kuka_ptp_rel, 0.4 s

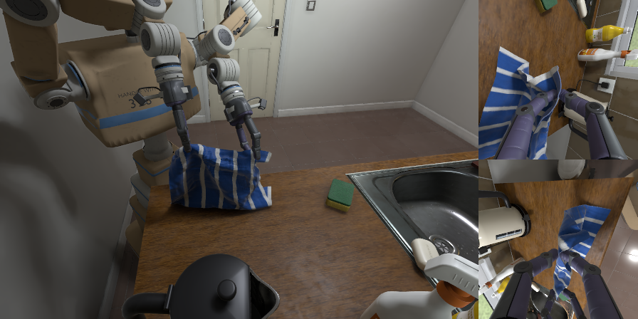R joints 146 0 -117 96 -70 27 33, 445 -123 213, 43 -16 -89, -72 53 -44, 0, tips 0 -6 147, 0 8 148. L joints 126 -1 -113 87 -53 -10 -16, 558 -1 177, 71 -23 -67, 64 -19 74, 0, tips 0 7 146, 0 -7 148. Torso joints 467. Camera 850 -376 540, -53 57 -63, 73 69 1

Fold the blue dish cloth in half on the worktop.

R: PTP_REL {A1 1.92, A2 0.68, A3 -1.46, A4 1.24, A5 1.68, A6 1.24, A7 0.20}
L: PTP_REL {A1 3.60, A2 1.07, A3 -2.04, A4 -4.76, A5 4.32, A6 8.47, A7 -17.67}
